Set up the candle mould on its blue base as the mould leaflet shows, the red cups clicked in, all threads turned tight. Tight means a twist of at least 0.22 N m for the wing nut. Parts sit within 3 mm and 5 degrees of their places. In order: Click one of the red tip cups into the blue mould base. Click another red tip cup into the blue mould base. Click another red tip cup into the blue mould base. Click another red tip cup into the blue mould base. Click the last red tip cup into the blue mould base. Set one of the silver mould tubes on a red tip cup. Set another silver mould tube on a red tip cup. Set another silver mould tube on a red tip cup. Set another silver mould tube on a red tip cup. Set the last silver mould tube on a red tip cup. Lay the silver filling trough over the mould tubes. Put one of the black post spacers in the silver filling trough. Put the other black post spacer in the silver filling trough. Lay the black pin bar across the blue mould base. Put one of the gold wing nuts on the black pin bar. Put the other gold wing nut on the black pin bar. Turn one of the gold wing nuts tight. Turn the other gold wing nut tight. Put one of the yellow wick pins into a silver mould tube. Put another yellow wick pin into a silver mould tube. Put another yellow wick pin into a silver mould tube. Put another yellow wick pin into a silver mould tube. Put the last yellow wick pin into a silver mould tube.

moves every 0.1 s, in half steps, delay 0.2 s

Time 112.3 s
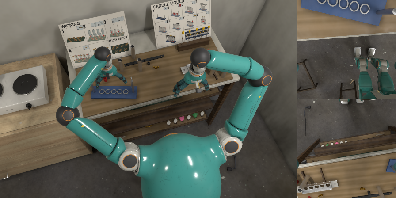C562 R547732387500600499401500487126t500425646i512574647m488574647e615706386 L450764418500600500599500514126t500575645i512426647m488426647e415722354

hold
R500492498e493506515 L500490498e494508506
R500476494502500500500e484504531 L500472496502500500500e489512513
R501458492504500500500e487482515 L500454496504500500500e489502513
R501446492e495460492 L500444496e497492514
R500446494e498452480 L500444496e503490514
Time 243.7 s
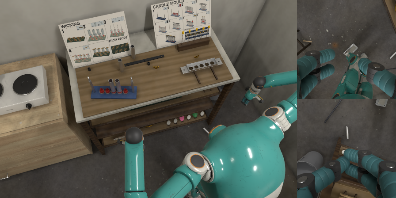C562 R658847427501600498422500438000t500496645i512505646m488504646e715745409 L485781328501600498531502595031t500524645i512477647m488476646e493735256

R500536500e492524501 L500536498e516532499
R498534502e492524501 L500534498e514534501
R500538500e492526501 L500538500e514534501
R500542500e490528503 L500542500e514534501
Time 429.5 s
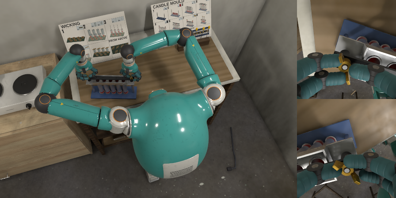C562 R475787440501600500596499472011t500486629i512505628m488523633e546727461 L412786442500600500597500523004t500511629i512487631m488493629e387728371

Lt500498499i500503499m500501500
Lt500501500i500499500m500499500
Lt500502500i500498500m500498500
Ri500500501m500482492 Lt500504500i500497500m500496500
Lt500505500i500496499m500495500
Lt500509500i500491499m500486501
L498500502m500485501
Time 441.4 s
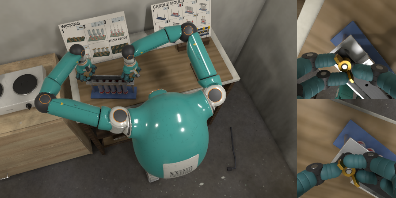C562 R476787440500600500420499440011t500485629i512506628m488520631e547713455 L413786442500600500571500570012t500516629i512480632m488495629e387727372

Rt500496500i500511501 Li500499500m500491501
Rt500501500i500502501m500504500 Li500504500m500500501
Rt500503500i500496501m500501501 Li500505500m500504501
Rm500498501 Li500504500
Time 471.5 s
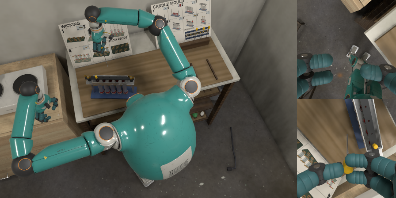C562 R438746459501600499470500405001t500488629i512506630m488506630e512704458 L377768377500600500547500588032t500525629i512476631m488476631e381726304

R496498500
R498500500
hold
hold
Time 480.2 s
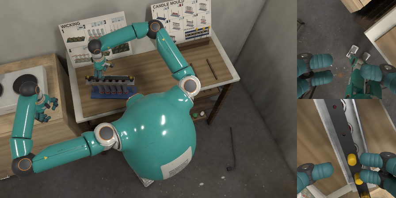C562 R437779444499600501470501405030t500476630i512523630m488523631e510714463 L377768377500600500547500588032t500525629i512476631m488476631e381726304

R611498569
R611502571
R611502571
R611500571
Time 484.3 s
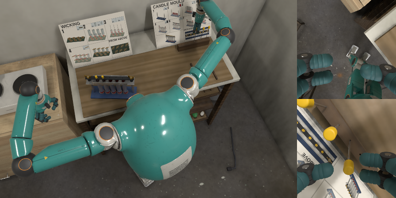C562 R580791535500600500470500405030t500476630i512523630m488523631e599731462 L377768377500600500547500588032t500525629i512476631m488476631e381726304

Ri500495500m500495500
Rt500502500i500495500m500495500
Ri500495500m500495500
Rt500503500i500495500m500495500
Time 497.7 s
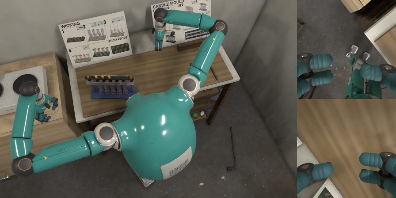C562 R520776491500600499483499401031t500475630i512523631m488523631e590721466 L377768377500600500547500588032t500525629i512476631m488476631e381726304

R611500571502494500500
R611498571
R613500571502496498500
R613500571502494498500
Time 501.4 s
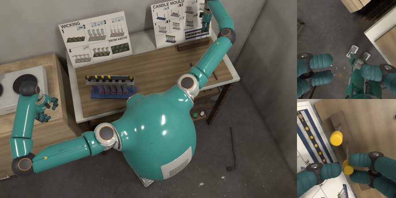C562 R591791536500600500495500400007t500486629i512510631m488510631e600730461 L377768377500600500547500588032t500525629i512476631m488476631e381726304

Rt500500499i500499499m500499499
Rt500501498i500498498m500499498
Rt500503497i500497497m500497497
hold
R500498500t500505498i500496498m500496498
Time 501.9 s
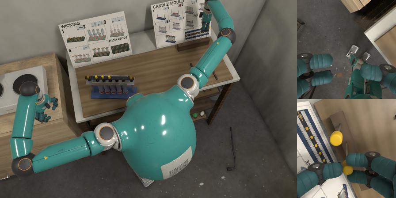C562 R591791536500600500495500400003t500487629i512508631m488508631e600730461 L377768377500600500547500588032t500525629i512476631m488476631e381726304

R500482500
R500460500
R498426498
R492400495
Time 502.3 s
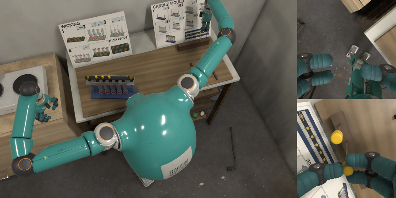C562 R591788536500600500495500400001t500489629i512507630m488507630e600730461 L377768377500600500547500588032t500525629i512476631m488476631e381726304

R469400482
R442418467
R416444451
R394468442
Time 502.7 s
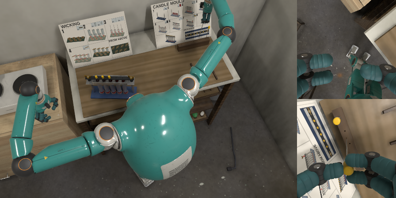C562 R587769533500600500495500400001t500489629i512507630m488507630e599727461 L377768377500600500547500588032t500525629i512476631m488476631e381726304

R385480437
R383484435e494486498
R381484435498498502500
R381484435
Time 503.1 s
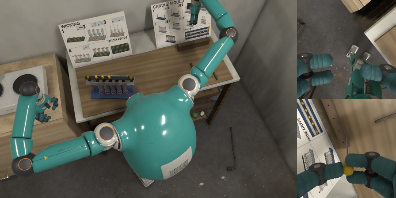C562 R564761521501600501495501400001t500489629i512507630m488507630e601724459 L377768377500600500547500588032t500525629i512476631m488476631e381726304

R383486435
R383484435
R381484435e448470522
R383484435498500502500
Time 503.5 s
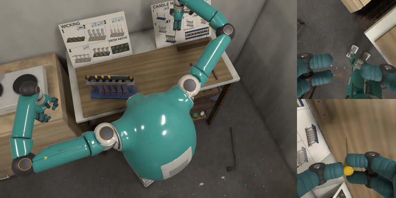C562 R539758507501600501496501400001t500489629i512507630m488507630e596721461 L377768377500600500547500588032t500525629i512476631m488476631e381726304

R383482433
R383482435
R383484435
R385484435e411466513
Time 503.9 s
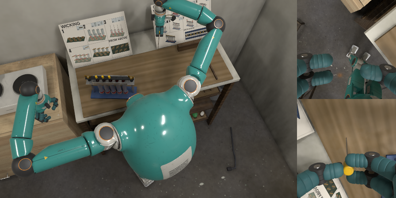C562 R513754492501600501496501400001t500489629i512507630m488507630e583715466 L377768377500600500547500588032t500525629i512476631m488476631e381726304

R385484435e405464507
R385482435498500502500e400466500
R385484435
R385484437
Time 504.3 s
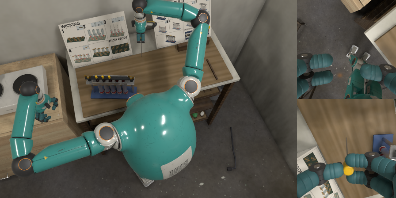C562 R488750478501600501496501400001t500489629i512507630m488507630e563707469 L377768377500600500547500588032t500525629i512476631m488476631e381726304

R387484437
R396484442
R425490458
R454494474
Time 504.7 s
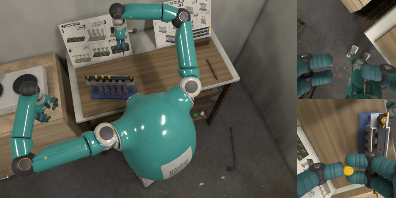C562 R463747464501600500495500400001t500489629i512507630m488507630e539702467 L377768377500600500547500588032t500525629i512476631m488476631e381726304

R479496488
R492498495
hold
hold
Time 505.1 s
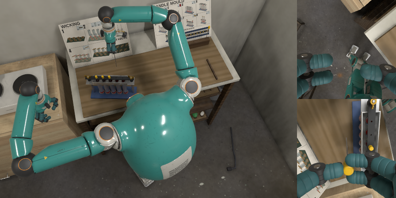C562 R454746459500600500495500400001t500489629i512507630m488507630e527701463 L377768377500600500547500588032t500525629i512476631m488476631e381726304

hold
R498500470
R497500440
R497500434
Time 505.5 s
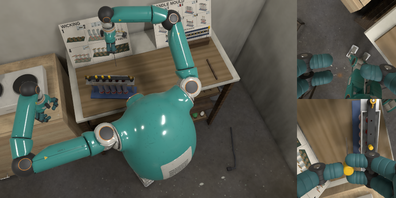C562 R454746458500600500495500400001t500489629i512507630m488507630e527701463 L377768377500600500547500588032t500525629i512476631m488476631e381726304

R498500444e493482483
R497500456
R498500468
R498500478
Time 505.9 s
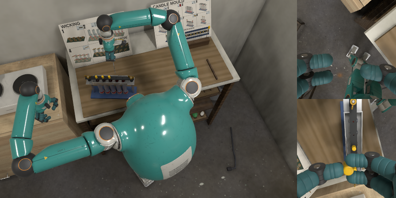C562 R453745445500600501495501400001t500489629i512507630m488507630e526698460 L377768377500600500547500588032t500525629i512476631m488476631e381726304

R499500488
R500500494
hold
hold
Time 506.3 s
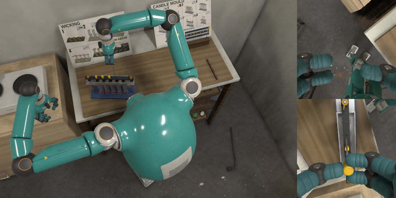C562 R453745441500600500495500400001t500489629i512507630m488507630e525696458 L377768377500600500547500588032t500525629i512476631m488476631e381726304

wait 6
R504500500
R508502501
R506504500
R502504500
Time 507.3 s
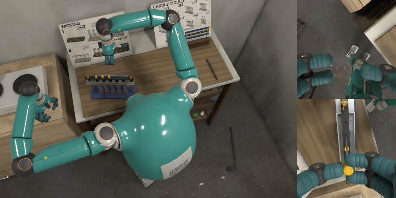C562 R453746441500600500495500400001t500489629i512507630m488507630e525696459 L377768377500600500547500588032t500525629i512476631m488476631e381726304

R500504500
R500506500
R500508500
R500508500
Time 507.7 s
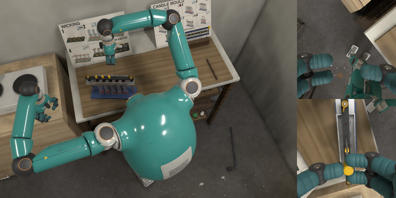C562 R454746441500600500495500400001t500489629i512507630m488507630e526696459 L377768377500600500547500588032t500525629i512476631m488476631e381726304

R500508500
R500508500
R500506500
hold
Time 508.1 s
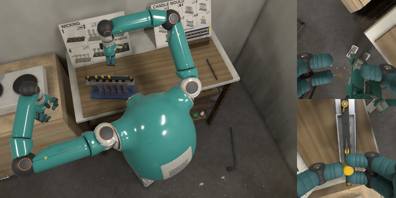C562 R454748441500600500495500400001t500489629i512507630m488507630e526697459 L377768377500600500547500588032t500525629i512476631m488476631e381726304

hold
hold
R498520502498500498500
R494542502
R492564503498500496500
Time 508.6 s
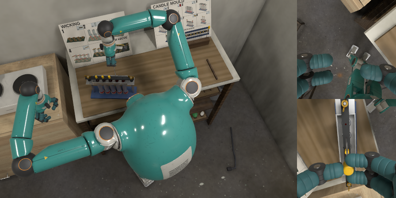C562 R454749441500600500495500400001t500489629i512507630m488507630e526697460 L377768377500600500547500588032t500525629i512476631m488476631e381726304

R492576503498500496500
R494580502498500496500
R496574502498500498500
R498558502498500498500
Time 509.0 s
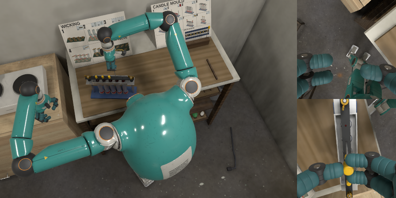C562 R453761441503600499495499400001t500489629i512507630m488507630e523702463 L377768377500600500547500588032t500525629i512476631m488476631e381726304

R500540500
R500520500
R500506500
hold
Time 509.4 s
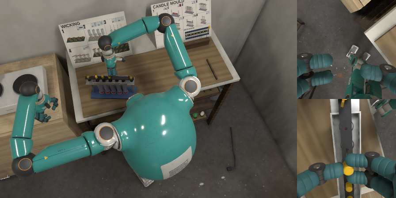C562 R452774442505600498495498400001t500489629i512507630m488507630e521708465 L377768377500600500547500588032t500525629i512476631m488476631e381726304

hold
R502508500
R504516500
R502522500
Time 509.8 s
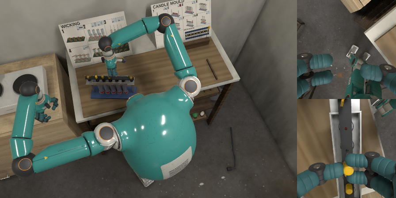C562 R452775442505600498495498400001t500489629i512507630m488507630e520708466 L377768377500600500547500588032t500525629i512476631m488476631e381726304

R500524500
R500526500
R500528500
R500528498
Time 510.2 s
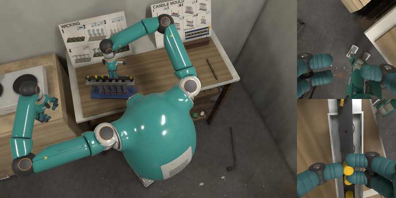C562 R453780442505600498495498400001t500489629i512507630m488507630e520710467 L377768377500600500547500588032t500525629i512476631m488476631e381726304

R500526500
R500520500e498502500
R500514500
hold
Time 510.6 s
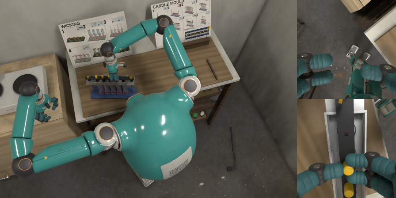C562 R453786442505600498495498400001t500489629i512507630m488507630e519712468 L377768377500600500547500588032t500525629i512476631m488476631e381726304

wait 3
Rt500500499i500501500m500501500
Rt500492502i500510501m500510501
Rt500488502i500515501m500515501
Rt500487502i500516501m500516501
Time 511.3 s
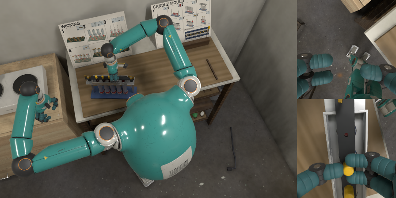C562 R453787441505600498496498400001t500489628i512507630m488507629e519712467 L377768377500600500547500588032t500525629i512476631m488476631e381726304

Rt500492501i500510500m500510500
Rt500497500
Ri500501500m500501500
hold
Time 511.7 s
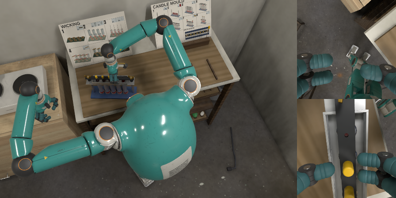C562 R453787442505600498495498400029t500476630i512522631m488522630e519712467 L377768377500600500547500588032t500525629i512476631m488476631e381726304

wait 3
R500498500
R500482500
R504462502
R523448516
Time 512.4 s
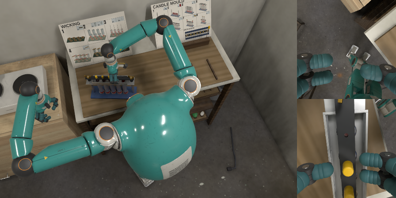C562 R453787441505600498496498400030t500476630i512523631m488523630e519712467 L377768377500600500547500588032t500525629i512476631m488476631e381726304

R548448532
R576466550
R599488566502500502500
R611500573
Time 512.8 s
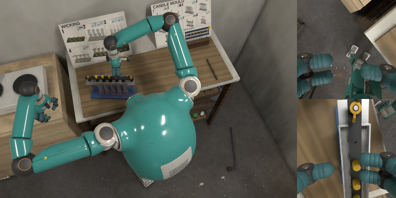C562 R460776446504600498496498400030t500476630i512523631m488523630e526708468 L377768377500600500547500588032t500525629i512476631m488476631e381726304

R613500575
R613500575e622514499
R613500575
R613500573
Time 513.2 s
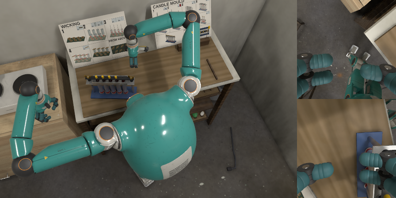C562 R484776462503600498496498400030t500476630i512523631m488523630e553711473 L377768377500600500547500588032t500525629i512476631m488476631e381726304

R613500573502500500500
R613502575
R613500575
R611500575
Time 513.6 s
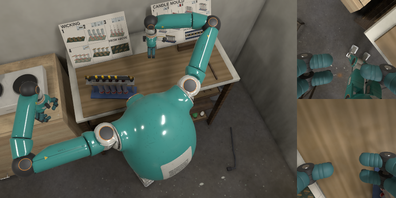C562 R508776478502600498496498400030t500476630i512523631m488523630e578716469 L377768377500600500547500588032t500525629i512476631m488476631e381726304

R611500575502500500500
R613500575
R613500573
R613500573
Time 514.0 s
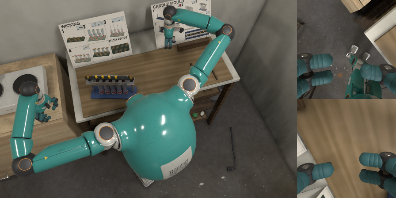C562 R533776494501600498496498400030t500476630i512523631m488523630e596723462 L377768377500600500547500588032t500525629i512476631m488476631e381726304

R613500575502500500500
R611500575
R611500575
R611500575
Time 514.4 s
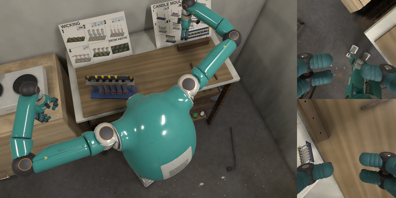C562 R558776510501600498496498400030t500476630i512523631m488523630e605727455 L377768377500600500547500588032t500525629i512476631m488476631e381726304

R613500575504500498500e489496509
R613500575
R607500572
R591512563
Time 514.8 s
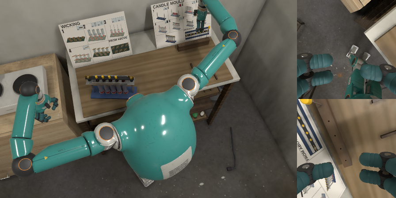C562 R582776526500600499496499400030t500476630i512523631m488523630e605727456 L377768377500600500547500588032t500525629i512476631m488476631e381726304

R570518552502500500500
R540528531
R515530515
R502518506
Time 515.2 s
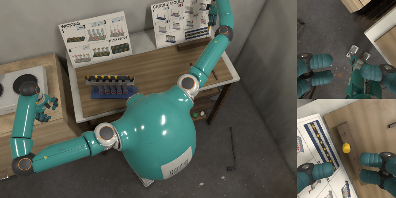C562 R601779538499600499495499400030t500476630i512523631m488523630e597729464 L377768377500600500547500588032t500525629i512476631m488476631e381726304

R498506502
hold
R500500500
R500502500
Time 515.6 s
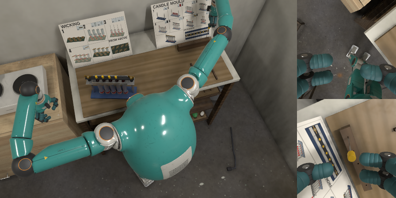C562 R601782539500600500496500400030t500476630i512523631m488523630e595730465 L377768377500600500547500588032t500525629i512476631m488476631e381726304

R498510498
R494520494
R494530494
R496534496
R498530498
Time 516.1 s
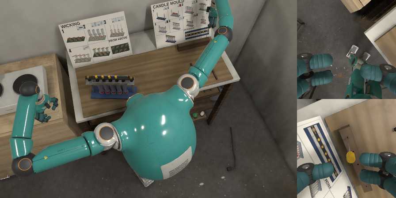C562 R601784539500600500496500400030t500476630i512523631m488523630e597730464 L377768377500600500547500588032t500525629i512476631m488476631e381726304

R500524500
R500514500
hold
hold
